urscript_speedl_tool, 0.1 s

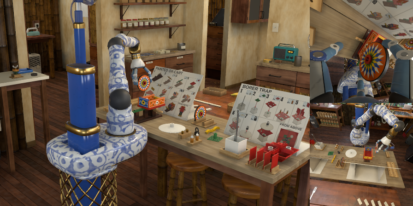R -87 544 2315, 18 97 -18, 67 -25 -70, 107, tips 0 -57 147, 57 29 147, -57 29 147. Base. Camera 751, 0 28 96, 100 -1 0

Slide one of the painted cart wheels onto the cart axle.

speedl(in_tool([-0.013, -0.111, 0.075, 0.00, 0.00, 0.00]), a=5)
rq_move(88)
set_thumb([0.000, 0.000, 0.000])
set_index([0.000, 0.000, 0.000])
set_middle([0.000, 0.000, 0.000])
set_base([0.000, 0.000, 0.00])
